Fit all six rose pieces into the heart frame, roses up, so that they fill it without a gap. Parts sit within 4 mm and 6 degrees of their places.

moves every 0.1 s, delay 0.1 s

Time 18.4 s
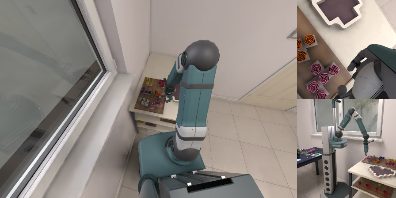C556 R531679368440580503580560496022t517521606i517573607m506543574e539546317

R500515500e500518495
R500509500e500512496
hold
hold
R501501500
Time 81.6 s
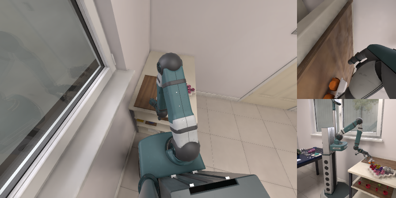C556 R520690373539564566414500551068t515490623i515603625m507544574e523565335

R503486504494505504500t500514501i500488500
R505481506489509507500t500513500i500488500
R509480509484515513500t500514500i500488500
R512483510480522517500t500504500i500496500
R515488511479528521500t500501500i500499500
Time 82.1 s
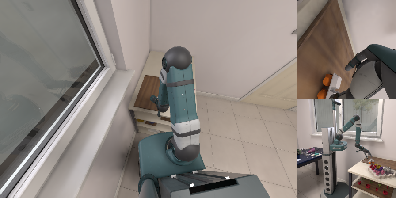C556 R522684375539577551421499562036t515511624i515581625m507544574e527553326

R516493511481532522500t500503500i500498500
R517497510485534523500t500503500
R518499508488536524500t500504500
R519499505492538524500t500504500i500495500
R520499502496538524500t500501500i500499500
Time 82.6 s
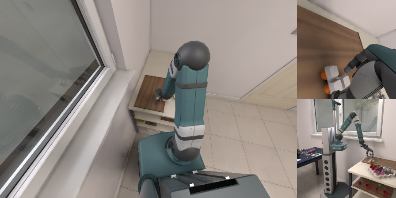C556 R529681379514599504473500596030t515516624i515577625m507544574e536546319

R520500499499538524500t500501500
R520501497502538524500i500502500
R520502495506538525500
R520503493510536525500
R519506491514534525500
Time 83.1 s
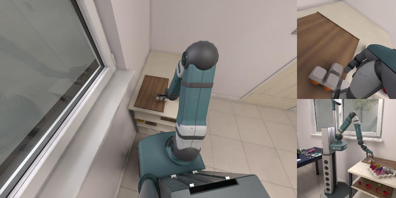C556 R537682378474596512540500592028t515517625i515577625m507544574e542548321

R519511489517532525500
R518515488521528524500
R516518487524524523500
R513518488523519519500
R510517489520513515500
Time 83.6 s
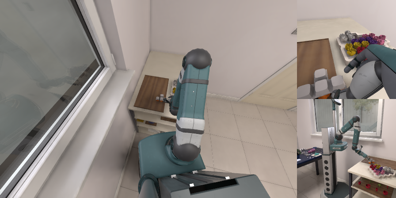C556 R545687374455567559579500561028t515517624i515577625m507544574e550570340

R507514492514508509500
R504510495508504505500
R502506498504502502500
hold
hold
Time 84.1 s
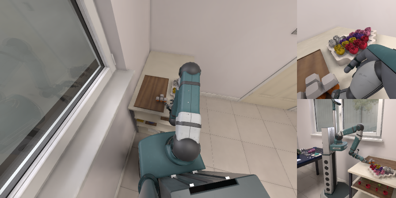C556 R547691371455550574585500552028t515517624i515577625m507544574e552585347

hold
R498503502500499500500
R495507503
R494509505500498500500
R495508506
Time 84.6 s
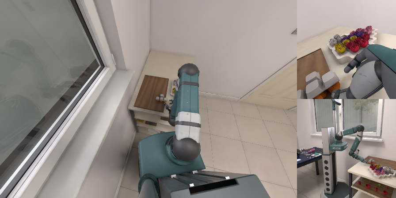C556 R546694373453550573584500554028t515517624i515577625m507544574e551587348

R495505508500498500500
R494502508500498500500
R494500508500498500500
R495500508
R496500507500499500500
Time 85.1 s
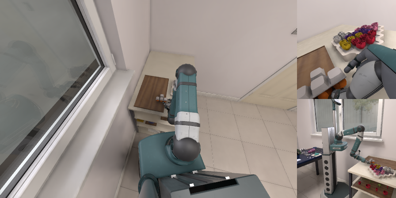C556 R543695376451550572583500556028t515517624i515577625m507544574e549588348

R497500505500499500500t500505500i500495500
R497500504
Rt500505500i500495500
R499500501t500505500i500495500
Rt500504500i500495500
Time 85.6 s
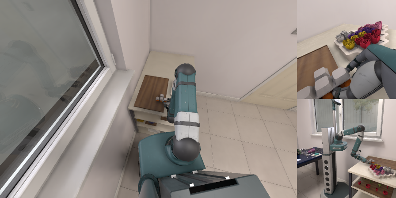C556 R542695378450550571582500557020t515523625i515571625m507544574e548587348

Rt500504500i500495500
Rt500505500i500495500
R500499500t500505500i500495500
Rt500501500i500499500
Rt500509498i501491498m500500499
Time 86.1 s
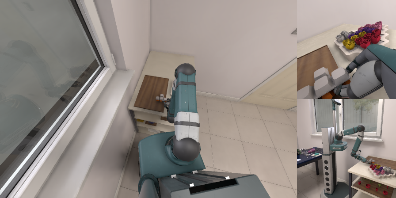C556 R542695378450550571582500557013t515526625i515566626m507544574e548587348

Rt502517494i503483494m500500497
Rt502524492i504477492
Rm500500497
Rt501520494i502481494m500500497
Rt501513496i501488496m500500497
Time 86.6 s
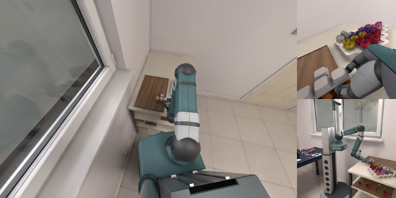C556 R542695378450550571582500557011t515528624i516564625m507544570e548587348

R500499500t501511497i500490497m500500497
R500497500m500500497
R500493501500500499500m500500497
R499488502499499499500m500500497
R498483503497498498500
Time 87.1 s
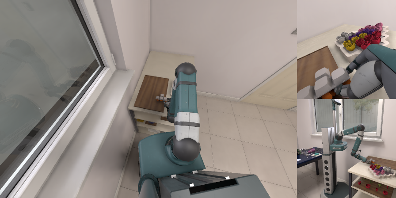C556 R542692379450550571582500558011t515528624i515565625m507544566e548583347

R496479506494496495500m500501497
R495476509490494492500
R493474512485490487500t501512497i502489497
R491473514481486483500
R489474517479480478500t501515496i502487496
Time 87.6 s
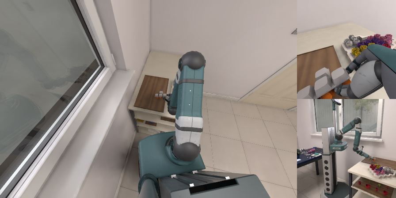C556 R539681383453572551573499568012t515528624i515565625m507545563e544558331

R488477518479476476500t502517495i503484495
R487482519481472475500t502519494i503482494
R486487520484469475500t502522493i503480493
R485493521489467475500t502524492i503478492
R483497520492465475500
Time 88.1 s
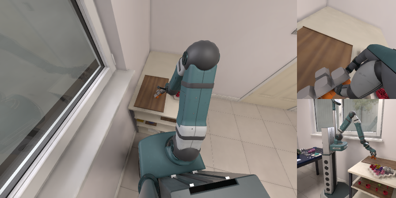C556 R533674392477597508531499595011t515528624i515564625m507545563e540546318

R482499519496464476500t502520494i503481494
R482499518499464476500t502522493i503479493
R482500517503464477500t503523492i504478492
R481500516506464477500i504478492
R482501515509465477500
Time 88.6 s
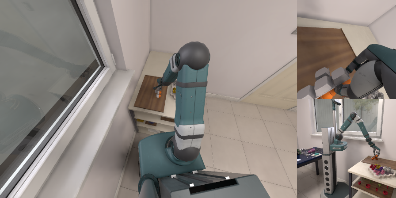C556 R526674401517598506468500595011t515528624i517564625m507545563e535549322

R483501514512467477500
R484503511516469477500
R485503510520471477500
R487505508523474478500
R489507508526478479500
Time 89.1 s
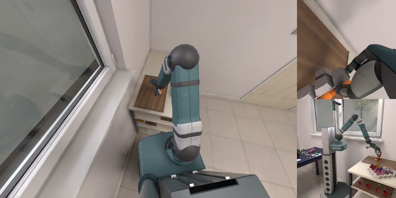C556 R520674409541577549423500564011t516529624i516564625m507545563e530553326

R490509507527482481500
R492510506526486483500
R493509505521491487500
R495508505516494492500
R496505504511497495500t502520494i503481493
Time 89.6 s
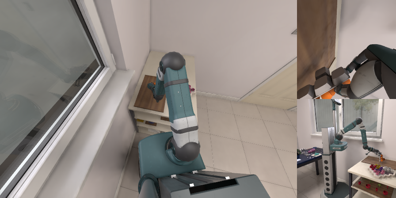C556 R516677413542540582411500546011t516529624i516564625m507545563e525567337

R498504502t501513497i501487496
R499501501502499499500t501510497i501490497
hold
hold
hold
